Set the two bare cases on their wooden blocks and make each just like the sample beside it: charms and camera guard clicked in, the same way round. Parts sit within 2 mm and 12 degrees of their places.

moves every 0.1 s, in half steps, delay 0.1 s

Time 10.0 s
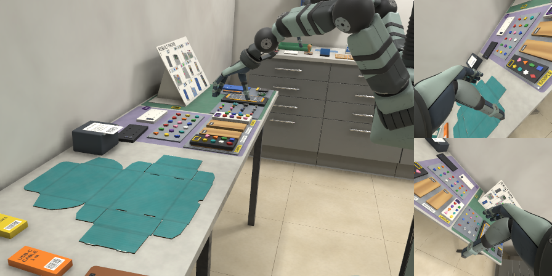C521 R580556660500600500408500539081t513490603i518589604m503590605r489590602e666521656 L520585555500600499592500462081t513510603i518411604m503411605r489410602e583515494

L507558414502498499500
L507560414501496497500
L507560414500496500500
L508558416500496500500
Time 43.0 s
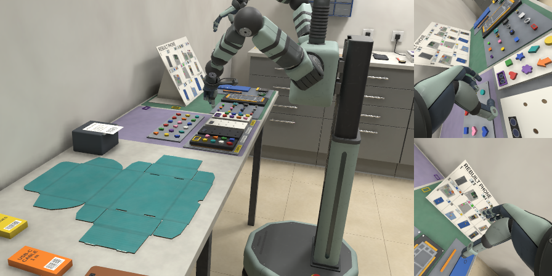C521 R521556754500600500404500526081t513490603i518589604m503590605r489590602e607521761 L504623661500600500523500403031t513490592i513429595m505464563r491466555e531530586

L457500549500464500500t500498500i500503499
L457500549500464500500t500494499i501507498m500500498r500500498
L459500548500464500500t500501500i500500499m500499500r500501500
L457498549501464502500e485510560
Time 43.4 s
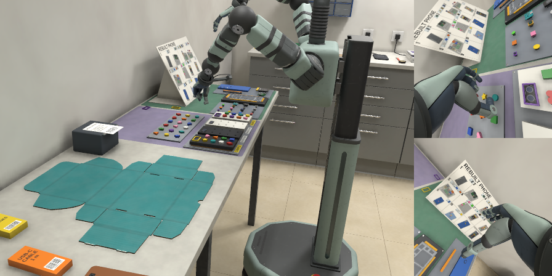C521 R521556754500600500404500526081t513490603i518589604m503590605r489590602e607521761 L494624672501600500549499413025t513486591i513435592m505464561r491466554e528531600

L457498549501464502500m500500501r500500501
L457500549500462500500
L457498549500462500500
L457498549500464500500
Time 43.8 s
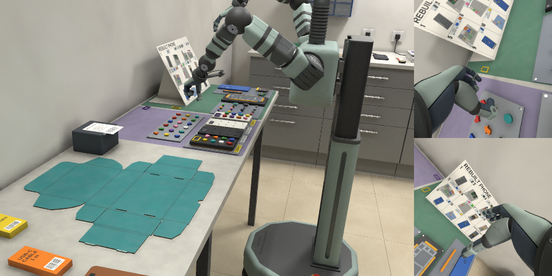C521 R521556754500600500404500526081t513490603i518589604m503590605r489590602e607521761 L484623684500600500571499430030t513490591i513431592m505464562r491466555e526533614

L457500547500464500500
L457500547501464502500
L457500547501464502500
L459502547500466500500
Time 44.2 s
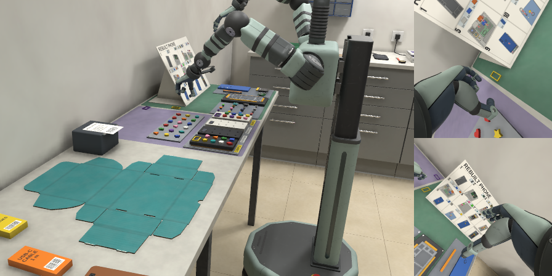C521 R521556754500600500404500526081t513490603i518589604m503590605r489590602e607521761 L474624695500600500588500452030t513490591i513431592m505464562r491466555e527538631

L462514542500468500500
L466528534500472500500
L478538525501480502500
L489542511501488502500
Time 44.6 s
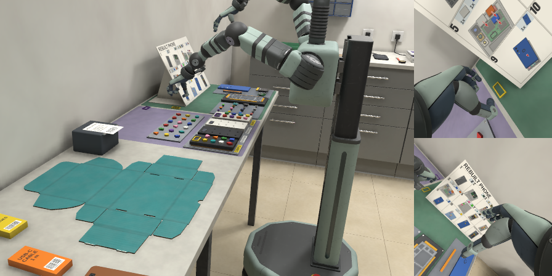C521 R521556754500600500404500526081t513490603i518589604m503590605r489590602e607521761 L467628703501600500595499469030t513490591i513431592m505464562r491466555e528547643

L494542502
L499536498
L501520498
hold
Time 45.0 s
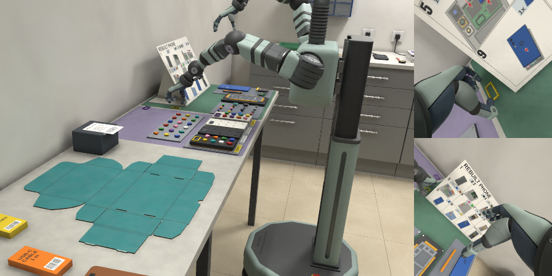C521 R521556754500600500404500526081t513490603i518589604m503590605r489590602e607521761 L466637704501600500596499473030t513490591i513431592m505464562r491466555e528556647

hold
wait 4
L501498496
hold
L503498495
